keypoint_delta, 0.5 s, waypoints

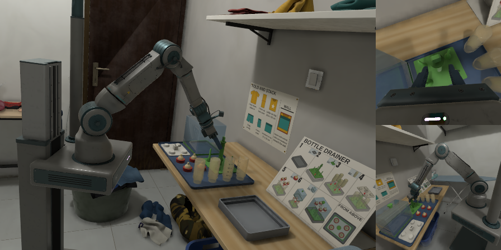R 224 505 1402, 59 81 5, 8 0 -100, 50. Base. Camera 625, 4 29 96, 99 -12 0

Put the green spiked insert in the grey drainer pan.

R525532501501500502501500502 B500500500
